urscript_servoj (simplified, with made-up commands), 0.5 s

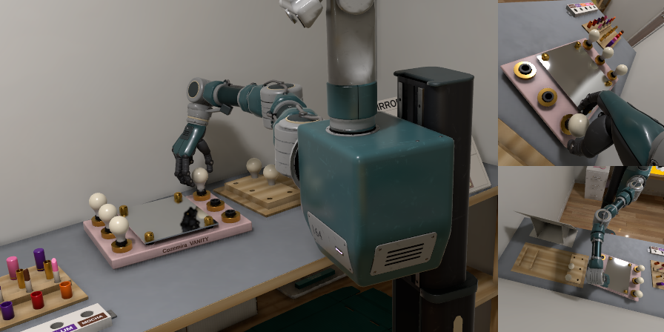R joints 93 110 -94 41 113 -89 -93, 102 -767 95, -22 -10 -97, 89 39 -24, 58, tips 15 10 125, 24 83 125, 7 83 125, -10 40 66, -22 39 59. Torso joints 627. Base. Camera 510 845 677, -31 -90 -32, -94 34 -7
servoj([1.6172, 1.9220, -1.6346, 0.7229, 1.9721, -1.5580, -1.6177])
rq_move(101)
set_thumb([0.015, 0.010, 0.125])
set_index([0.024, 0.083, 0.125])
set_middle([0.007, 0.083, 0.125])
set_ring([-0.010, 0.040, 0.066])
set_little([-0.022, 0.039, 0.059])
set_torso([0.627])
set_base([0.000, 0.000, 0.0000])

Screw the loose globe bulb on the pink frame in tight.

servoj([1.5691, 1.6973, -1.6760, 0.4129, 1.8491, -1.8754, -2.6490])
rq_move(102)
set_thumb([0.015, 0.011, 0.125])
set_middle([0.007, 0.083, 0.126])
set_little([-0.021, 0.039, 0.059])
